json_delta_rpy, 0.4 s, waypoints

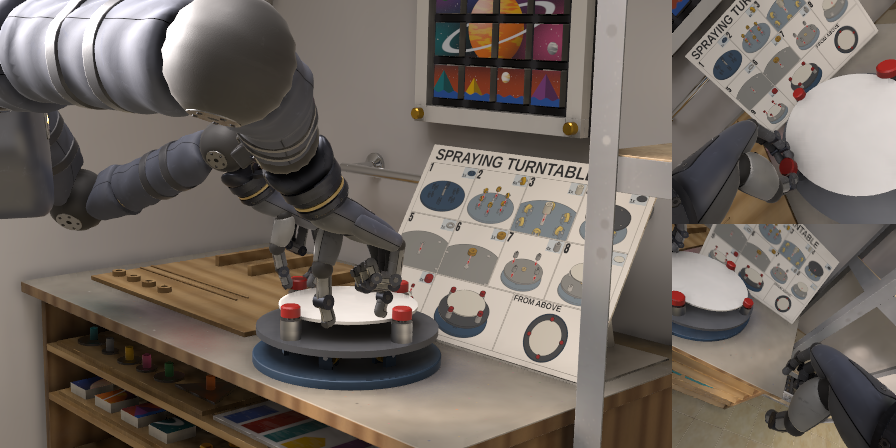R 429 -215 151, 0 0 -100, 97 25 0, 36, tips 15 12 124, 15 81 125, 6 43 75, -10 40 66, -22 39 59. L 491 161 96, 0 0 -100, -98 -17 0, 19, tips 16 -29 124, 24 -62 126, 6 -63 125, -10 -43 56, -22 -41 51. Base. Camera 5 -1280 461, 35 92 -18, 94 -35 1

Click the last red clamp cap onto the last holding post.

{"right": {"position": {"x": -0.3, "y": 0.3, "z": 0.3}, "rotation": {"roll": 0.4, "pitch": -0.1, "yaw": -0.4}, "thumb": {"thumb_x": 0.1, "thumb_y": 0.4, "thumb_z": 0.0}, "index": {"index_x": 0.0, "index_y": 0.2, "index_z": 0.0}, "middle": {"middle_x": 0.0, "middle_y": 0.0, "middle_z": -0.5}, "ring": {"ring_x": 0.0, "ring_y": 0.0, "ring_z": 0.3}, "little": {"little_x": 0.6, "little_y": -0.6, "little_z": 0.2}}, "left": {"position": {"x": -0.7, "y": -0.7, "z": 0.8}, "rotation": {"roll": -0.1, "pitch": 0.5, "yaw": 0.4}, "thumb": {"thumb_x": -0.1, "thumb_y": 1.1, "thumb_z": 0.0}, "index": {"index_x": 0.0, "index_y": -1.1, "index_z": 0.2}, "middle": {"middle_x": 0.0, "middle_y": -1.1, "middle_z": 0.0}, "ring": {"ring_x": -0.1, "ring_y": -0.3, "ring_z": -0.1}, "little": {"little_x": 0.4, "little_y": 0.0, "little_z": -0.1}}, "base": {"forward": 0.1, "left": 0.0, "turn_left": 0.0}}
